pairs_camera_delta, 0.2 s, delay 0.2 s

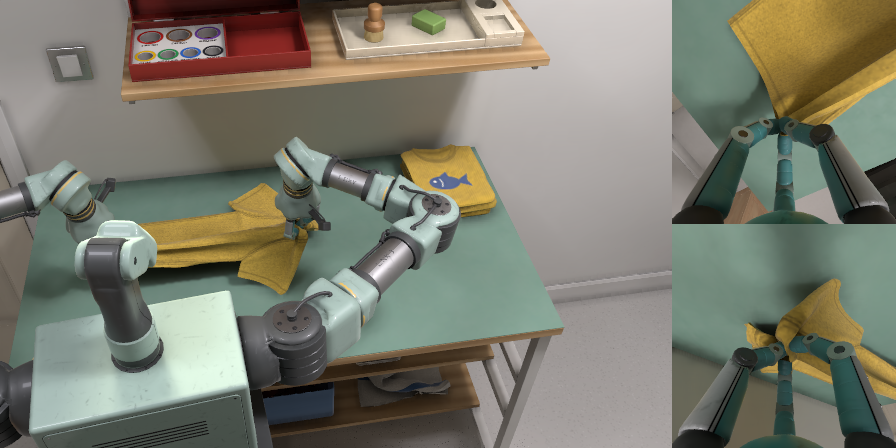R -85 4 1521, -5 52 85, -99 11 -13, 4, tips 0 -1 145, 13 7 143, -13 9 145. L -488 49 1472, 5 50 86, 99 -16 3, 1, tips 0 1 146, 1 -9 146, -14 -7 140. Base. Camera 1993, 1 -71 -70

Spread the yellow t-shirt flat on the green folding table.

R: position x=-3 y=-39 z=-9 rotation rx=+5.0 ry=-0.1 rz=+0.5 grip=+12 thumb thumb_x=+0 thumb_y=+22 thumb_z=-17 index index_x=-22 index_y=-13 index_z=-15 middle middle_x=+28 middle_y=-17 middle_z=-21 | L: position x=-4 y=-40 z=-8 rotation rx=+4.9 ry=-0.4 rz=+0.5 grip=+20 thumb thumb_x=+0 thumb_y=-24 thumb_z=-17 index index_x=-26 index_y=+23 index_z=-27 middle middle_x=+16 middle_y=+8 middle_z=-9
